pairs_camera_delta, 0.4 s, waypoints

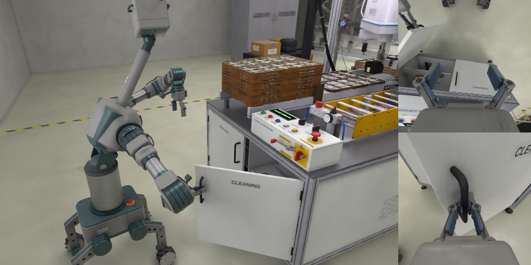R 17 291 1411, 71 -7 70, 69 28 -67, 11. L -110 -105 1504, 2 90 43, -51 -36 78, 96. Base. Camera 1000, -3 -90 -43

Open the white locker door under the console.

R: position x=-15 y=+49 z=-91 rotation rx=-1.9 ry=-3.6 rz=-1.9 grip=-11 | L: position x=+0 y=+0 z=+0
